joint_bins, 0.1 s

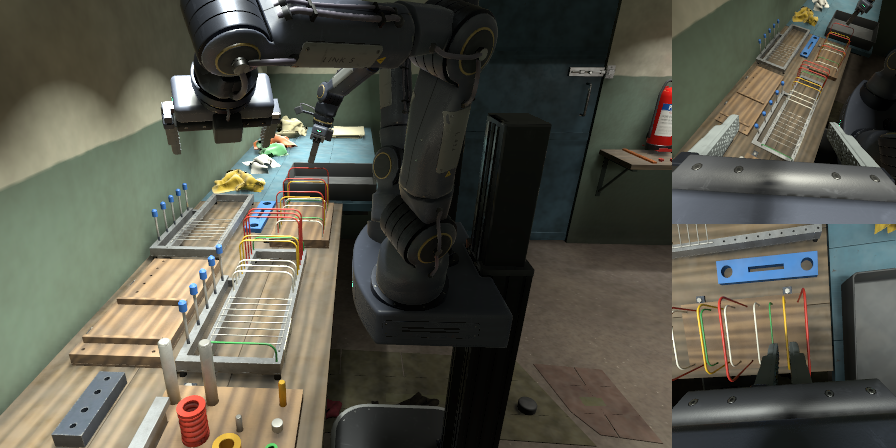R joints 52 5 -1 101 4 51 -57, 324 -522 1053, 29 5 -96, 0 -100 -5, 13. L joints 26 -1 -10 76 33 104 -99, 363 348 1308, 28 -71 -64, -93 -37 0, 110. Torso joints 569. Base. Camera 180 951 1445, 4 -92 -39, -100 -4 0

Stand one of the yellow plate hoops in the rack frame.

130 133 127 133 130 119 124 30 128 128 128 128 128 128 128 255 128 128 128 128
